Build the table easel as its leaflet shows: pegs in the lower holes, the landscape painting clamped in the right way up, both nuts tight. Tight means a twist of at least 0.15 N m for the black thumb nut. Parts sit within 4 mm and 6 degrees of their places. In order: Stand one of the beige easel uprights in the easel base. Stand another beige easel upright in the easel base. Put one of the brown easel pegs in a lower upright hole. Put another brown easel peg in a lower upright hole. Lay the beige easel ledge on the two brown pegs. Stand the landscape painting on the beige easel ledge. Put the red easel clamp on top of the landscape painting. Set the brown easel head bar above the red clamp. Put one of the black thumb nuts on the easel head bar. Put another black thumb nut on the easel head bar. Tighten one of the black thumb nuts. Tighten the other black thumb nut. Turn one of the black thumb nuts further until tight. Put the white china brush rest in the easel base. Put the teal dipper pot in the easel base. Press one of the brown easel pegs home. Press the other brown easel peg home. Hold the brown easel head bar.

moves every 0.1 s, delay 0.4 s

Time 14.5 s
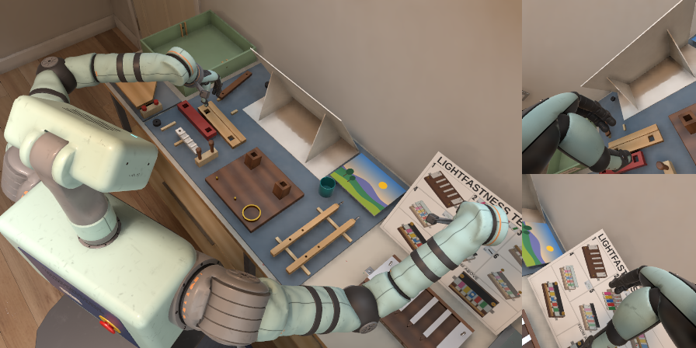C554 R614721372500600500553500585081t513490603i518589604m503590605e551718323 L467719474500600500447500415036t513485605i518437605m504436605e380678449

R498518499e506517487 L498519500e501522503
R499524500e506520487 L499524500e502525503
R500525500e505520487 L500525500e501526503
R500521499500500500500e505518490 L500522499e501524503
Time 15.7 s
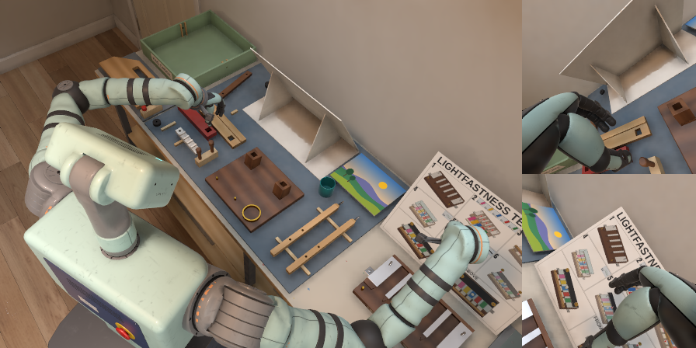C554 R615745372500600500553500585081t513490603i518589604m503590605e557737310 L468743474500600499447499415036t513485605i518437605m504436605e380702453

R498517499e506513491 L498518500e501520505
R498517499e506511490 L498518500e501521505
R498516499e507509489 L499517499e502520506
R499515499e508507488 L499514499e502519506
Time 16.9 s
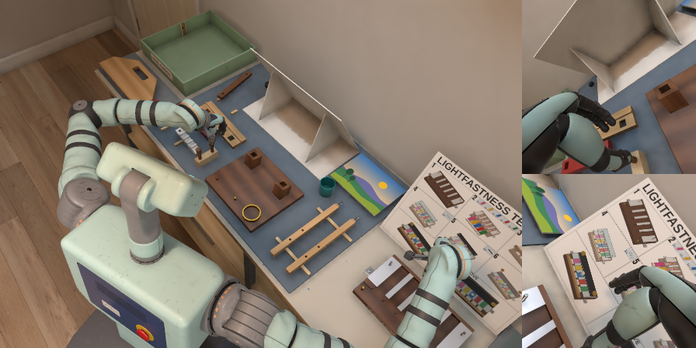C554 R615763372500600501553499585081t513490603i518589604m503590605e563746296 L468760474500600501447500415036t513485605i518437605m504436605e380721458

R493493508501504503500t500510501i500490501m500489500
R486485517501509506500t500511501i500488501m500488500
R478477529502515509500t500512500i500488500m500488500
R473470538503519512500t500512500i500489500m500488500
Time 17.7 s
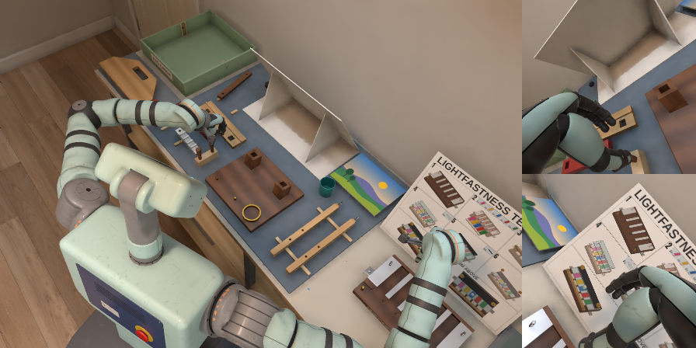C554 R606754384486599505570506571055t513505605i518572606m503573605e568737303 L468761474499600501447500415036t513485605i518437605m504436605e380721458

R468465542504522514500t500502500i500497500e503477544
R468465542504522514500e499478545
R467466543505522514500
R467466543505522514500
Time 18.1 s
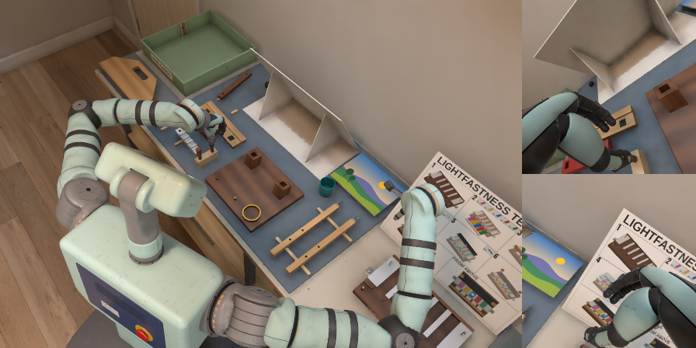C554 R591740404469594517587520546034t513518604i518563605m504566605e572727319 L468761474499600500447500415036t513485605i518437605m504436605e380722458

R467467542504522514500
R467467542504522514500
R466468542504522513500
R465469543505522513500e476478544
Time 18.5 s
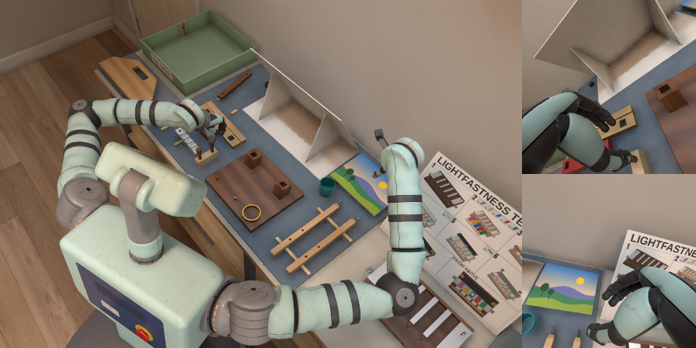C554 R577725424458584535591538517035t513516604i518563605m504564605e571715339 L467761474499600501447500415036t513485605i518437605m504436605e380721458

R465471543505522514500
R466475541504521513500e469469535
R469478537503519512500e468457524
R477481528504515509500e469459517
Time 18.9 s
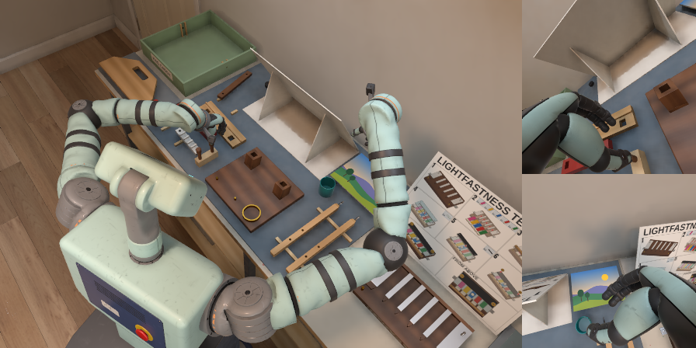C554 R562711444456573553582557490036t513516604i518563605m504564605e562703358 L467761474499600500447500415036t513485605i518437605m504436605e380721458

R485485517504510506500e477472509
R493492508502506503500e485488508
Re493497505
hold
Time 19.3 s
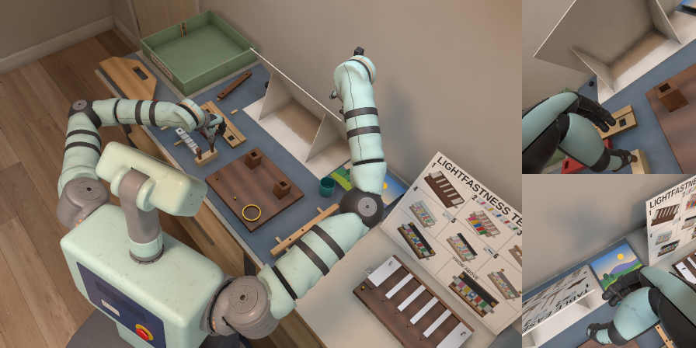C554 R550702460460564566566570473036t513516604i518563605m504564605e548686369 L467761474500600500447500415036t513485605i518437605m504436605e380721458

hold
hold
hold
hold
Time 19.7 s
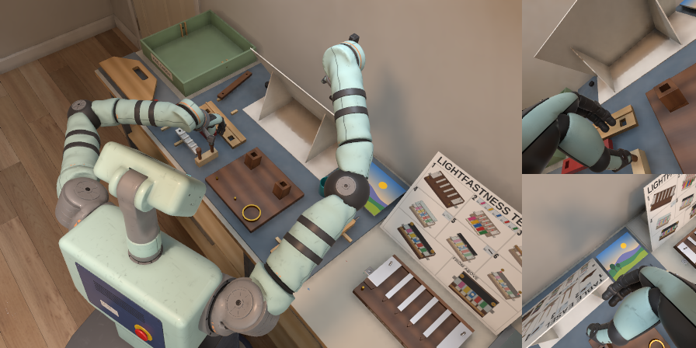C554 R547699464463561570561573469036t513516604i518563605m504564605e545682371 L467761474500600500447500415036t513485605i518437605m504436605e380721458

R500499498
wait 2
R501503495502496499500 L479494511
R501509491503491497500 L458490523
R500516487504485495500 L450494529
R501523483506479493500 L450500530
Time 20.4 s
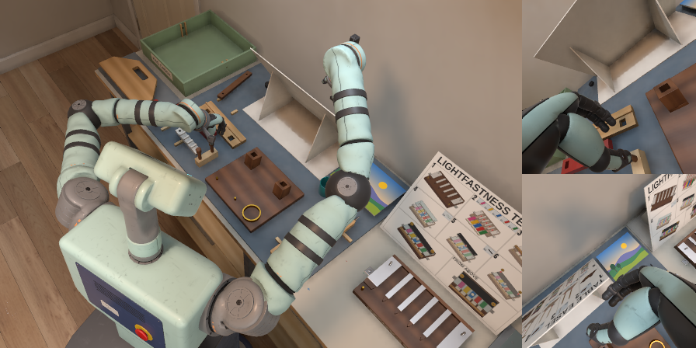C554 R548699464463561570561573469036t513516604i518563605m504564605e545682371 L467761474500600500447500415036t513485605i518437605m504436605e380721458

R503527481507475491500 L460504525
R503528480507473490500 L474504518
R502529480507472491500 L487502509
R500529480507472491500
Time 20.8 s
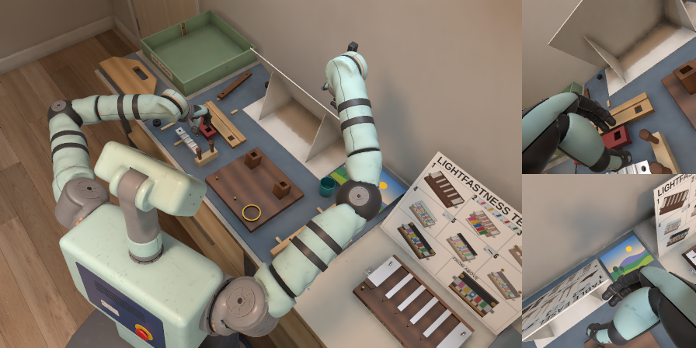C554 R548707459453559565572569489036t513515604i518563605m504564605e555688362 L447759486500600500447500415036t513485605i518437605m504436605e361717451

R499528480507473491500
R497527480507473491500
R496527480507473491500
R495527480507473490500
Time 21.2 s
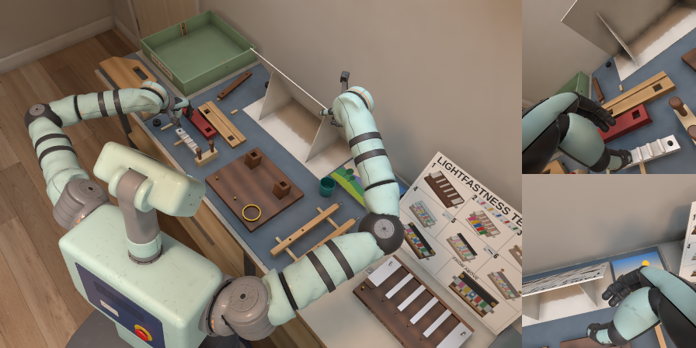C554 R548720450438562549578556528036t513515604i518563605m504564605e565700350 L440761492500600500447500415036t513485605i518437605m504436605e356715448

R494526480507473490500
R493526480507473491500
R494527480507473491500
R494527480507473491500
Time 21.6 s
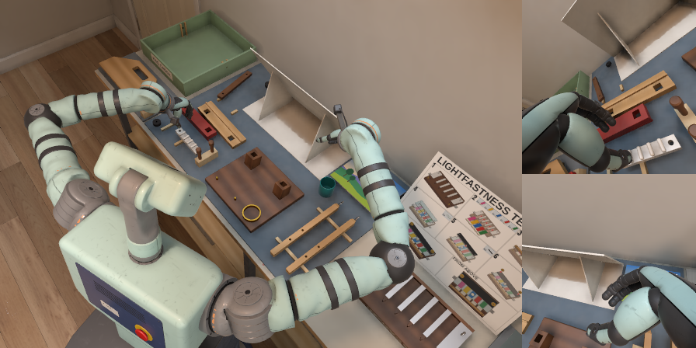C554 R546733441432567529567540563036t513515604i518563605m504564605e570711341 L440761491500600500447500415036t513485605i518437605m504436605e356715448

R493526479507472490500
R492526480507472490500
R492527480507473490500
R493527480507473491500
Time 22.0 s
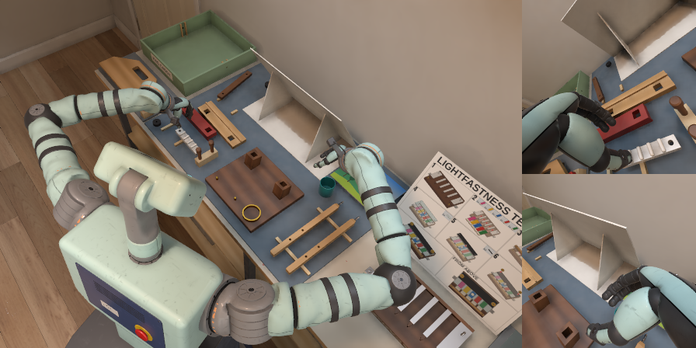C554 R543745432435575510540523589036t513515604i518563605m504564605e571721334 L440761491500600500447500415036t513485605i518437605m504436605e356716448

R493526479507473491500
R492526479507473490500
R492527480507473490500
R492527481507473490500
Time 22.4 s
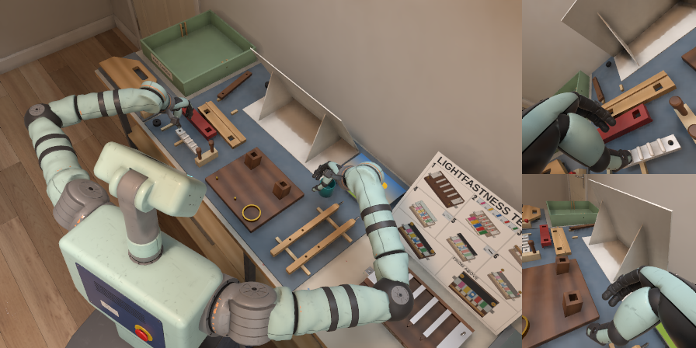C554 R541758423447584494502509600036t513515604i518563605m504564605e571730330 L440761491499600500447500415036t513485605i518437605m504436605e357716448

R492526482506474490500
R493524484506477491500
R495518488504483494500
R497510492502489497500
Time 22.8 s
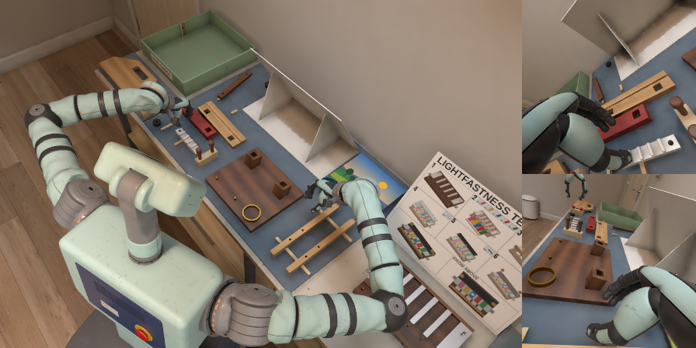C554 R538771414465593486462500593036t513515604i518563605m504564605e569738327 L440761491499600500447500415036t513485605i518437605m504436605e357716448

R499504496501495498500
hold
hold
hold
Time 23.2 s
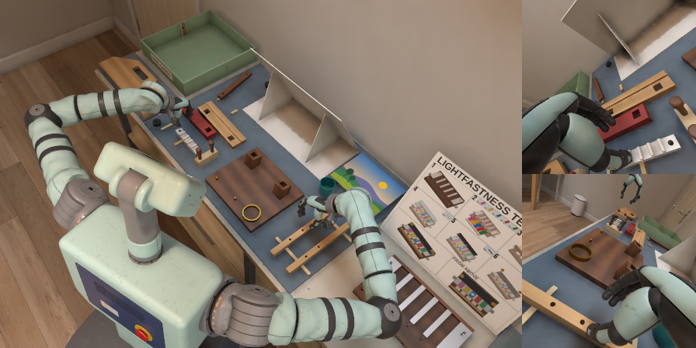C554 R536780409478596484439499579036t513515604i518563605m504564605e568743327 L440761491499600500447500415036t513485605i518437605m504436605e357716448

hold
hold
R500498500
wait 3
R500506499
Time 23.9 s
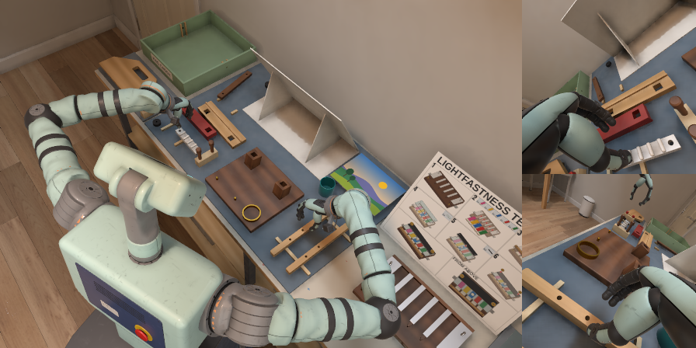C554 R536780409479597484438500579036t513515604i518563605m504564605e568743327 L440761491499600500447500415036t513485605i518437605m504436605e357716448

R500514499
R499518500500499500500
R499519500
R500516499
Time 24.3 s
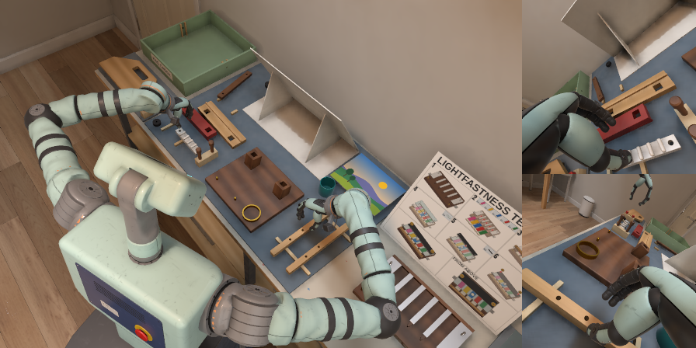C554 R536782409479597484438500579036t513515604i518563605m504564605e568744327 L440761491499600500447500415036t513485605i518437605m504436605e357716448

R499510499
R499504499
R500500499
R500499499
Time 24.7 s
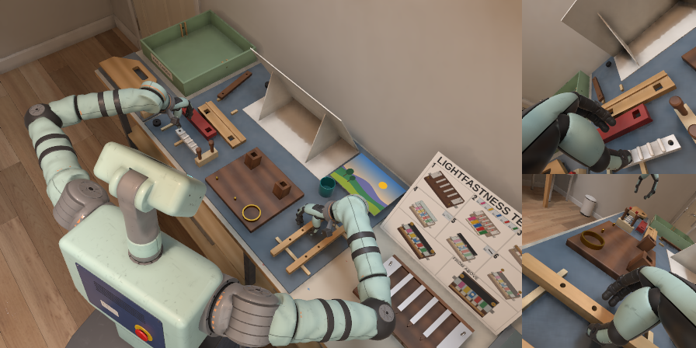C554 R536790409479596484438500578036t513515604i518563605m504564605e566748327 L440761492499600500447500415036t513485605i518437605m504436605e357716448

hold
Rt500505500i500494500m500494500
Rt502519500i501490501m500487501
Rt502520499i501487500m500486499
Ri500486498m500485497
Rt501516497i499483496m500483494
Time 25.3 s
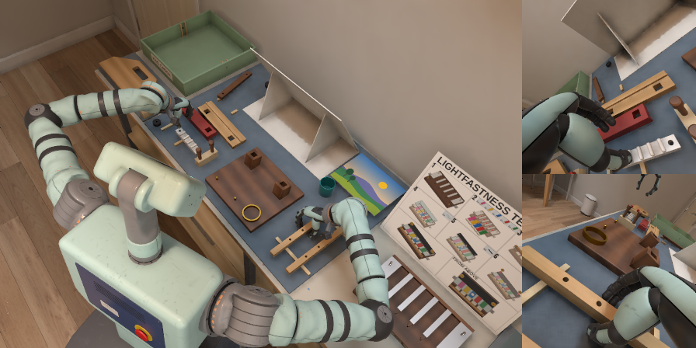C554 R536791409479597484438500578035t513516604i518563605m504564605e566749327 L440761492499600500447500415036t513485605i518437605m504436605e357716448

Rt502524492i498482493m501482492
Rt502531488i498480491m502482490
Rt501535487i498481491m501483490
Rt500536486
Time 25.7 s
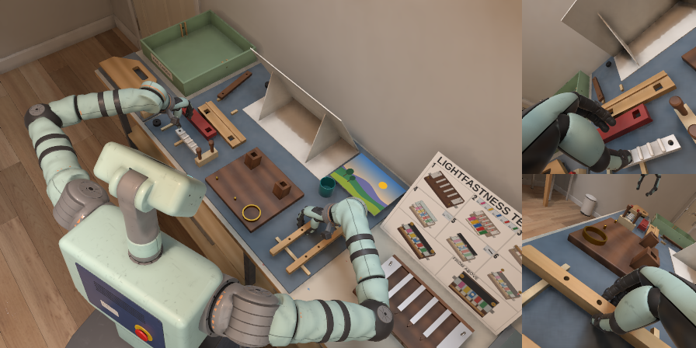C554 R536791410479597484438500578013t514525606i519551606m503551606e566749327 L440761491499600500447500415036t513485605i518437605m504436605e357716448

Rt499537485
hold
hold
R500491499
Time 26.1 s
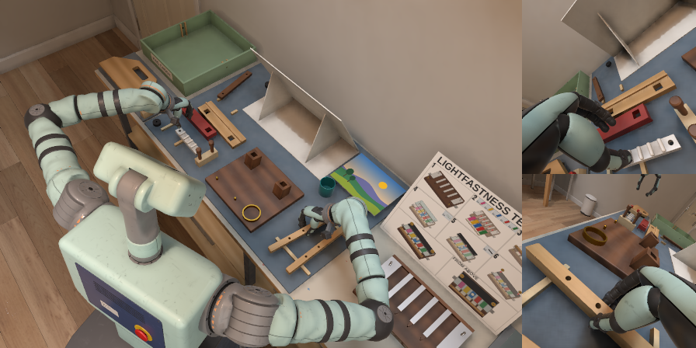C554 R536791410479597484438500578011t515524607i516549605m503547604e566749327 L440761491499600500447500415036t513485605i518437605m504436605e357716448

R499482499501500499500
R494470503504500496500
R487461510507500492500 L499498499
R480461525511500486500
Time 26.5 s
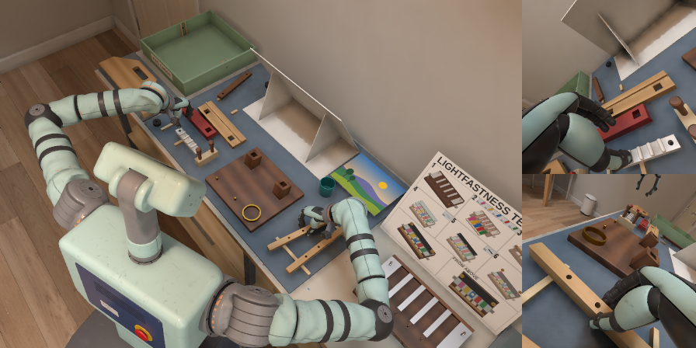C554 R536790410479597484438500578011t515524607i517548605m505547604e566748327 L440761492499600500447500415036t513485605i518437605m504436605e357716448

R474465540515500480500
R472467547518500478500
R472468549519500478500
R472468549519500477500
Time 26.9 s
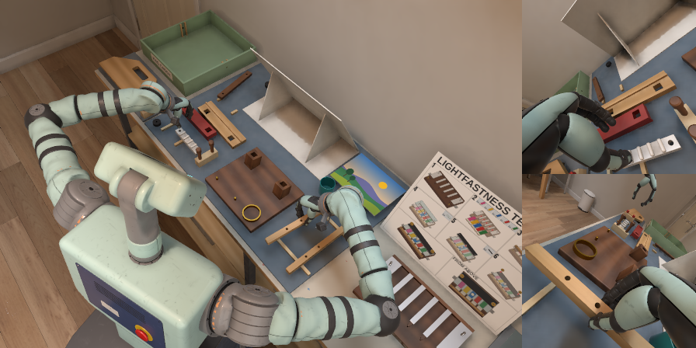C554 R530774418497600497438500578011t514524607i517548605m505547605e568742331 L440761491499600500447500415036t513485605i518437605m504436605e356715448

R472469548519500477500
R473469548519500477500
R473470549519500477500
R473471549519500477500
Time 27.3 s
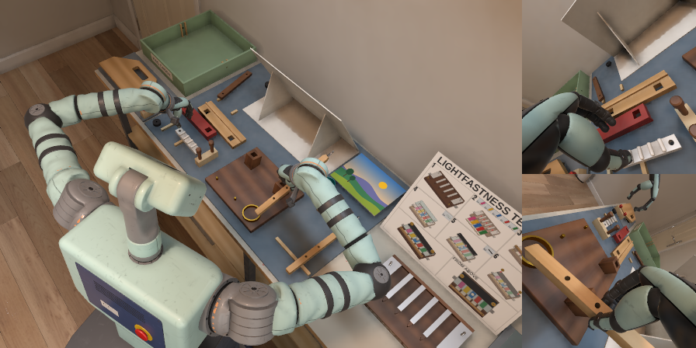C554 R520760441530592523438501578011t514524607i517548605m505547605e563737352 L440761492499600500447500415036t513485605i518437605m504436605e357715448

R473473548519500477500
R475487542518499479500
R478501534515499483500
R487504518509500490500
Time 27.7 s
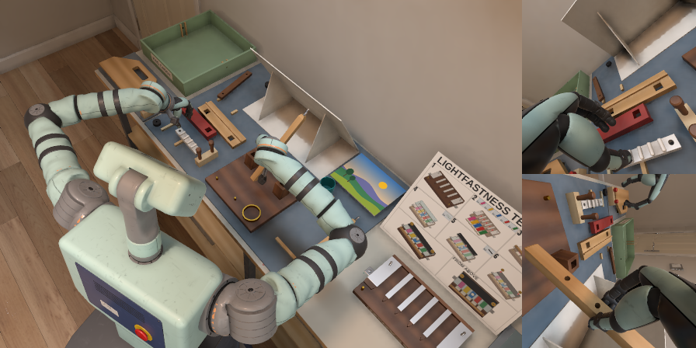C554 R510749461555571543438501579011t514524607i517548605m505547605e550733373 L440761492499600500447500415036t513485605i518437605m504436605e357715448

R496501504504500496500
hold
R501499498
hold
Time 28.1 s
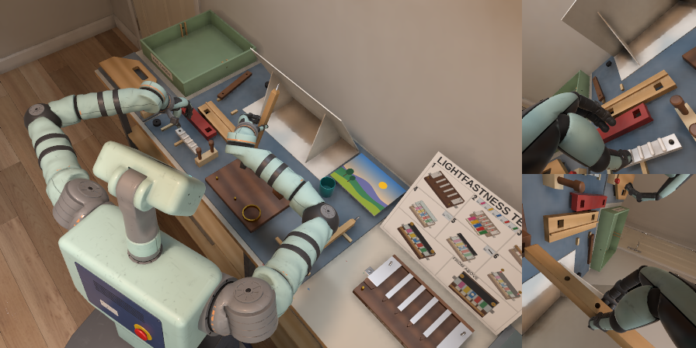C554 R502746477570546555438500579011t514524607i517548605m505547605e537734383 L440761492499600500447500415036t513485605i518437605m504436605e357715448

hold
R500500500498500499500
R500500500496501498500
R500500501495503497500
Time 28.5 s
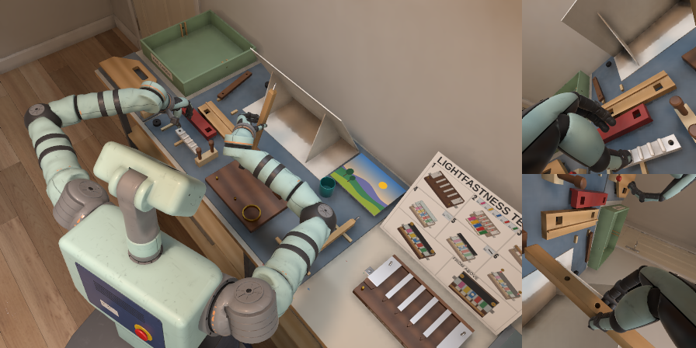C554 R502746477570545555438500579011t514524607i517548605m505547605e537735383 L440761492500600500447500415036t513485605i518437605m504436605e357715448

R499501502494504496500
R499502501494503496500
R499503500495503497500
R499504499497502499500
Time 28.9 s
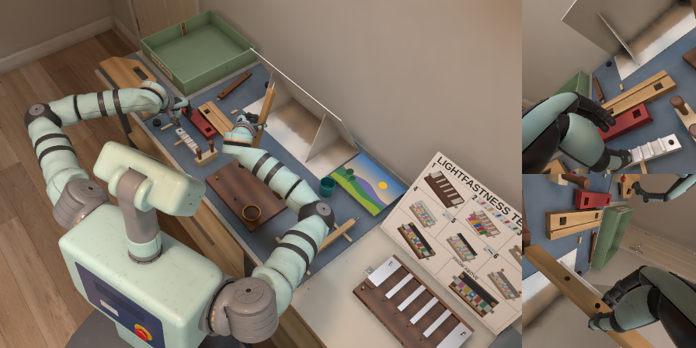C554 R502747478573546550441507580011t514524607i517548605m505547605e535733385 L440761492499600500447500415036t513485605i518437605m504436605e356715448

R499505498
R499506497499500500500
R499507497
R498509497
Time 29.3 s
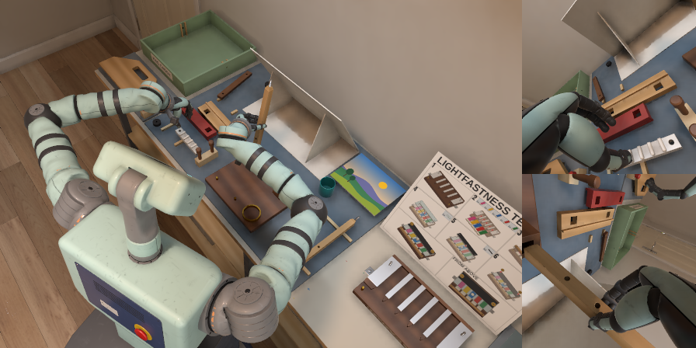C554 R501749478576546545444514581011t514524607i517548605m505547605e531732388 L440761492500600500447500415036t513485605i518437605m504436605e357715448

R497511497
R498512496
R498512496
R498510497
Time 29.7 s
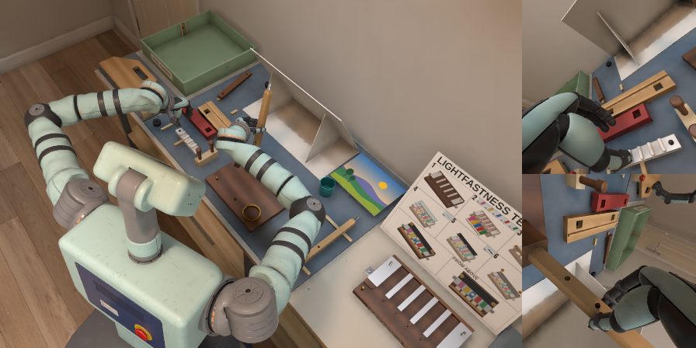C554 R500754478577547544444515581011t514524607i517548605m505547605e531734387 L440761492500600500447500415036t513485605i518437605m504436605e357715448

R499508497
hold
R500501498
hold
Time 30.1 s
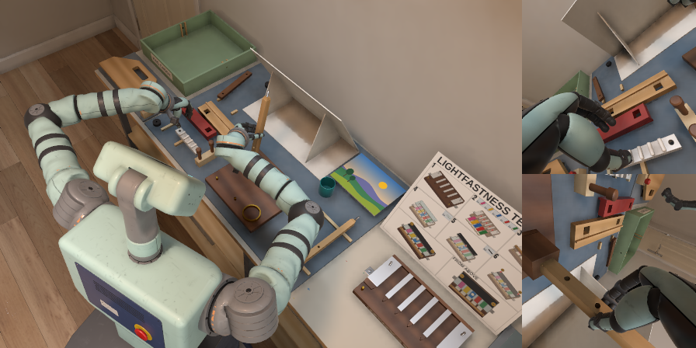C554 R500759477577547544444515581011t514524607i517548605m505547605e530738387 L440761492499600500447500415036t513485605i518437605m504436605e357715448

hold
Rt498507498i500491496m499492496
R499500498t501500500i500499500m500499500
Rt501500500i500501500m500501500
Rt501501499i500503500m501503500
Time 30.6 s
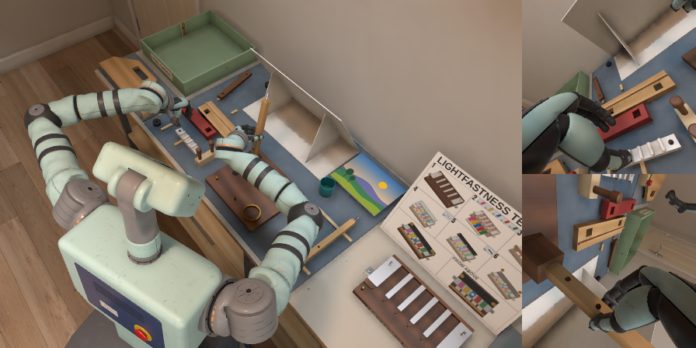C554 R500760477577546544444515581011t513524607i517548605m505547605e530738386 L440761492500600500447500415036t513485605i518437605m504436605e357716448

Rt501501500i500503500m501503500
R500498498t500499499i500503500m501503500
R496495496t500494498i500509500m500509500
R492492492t500493498i500513500m500513500
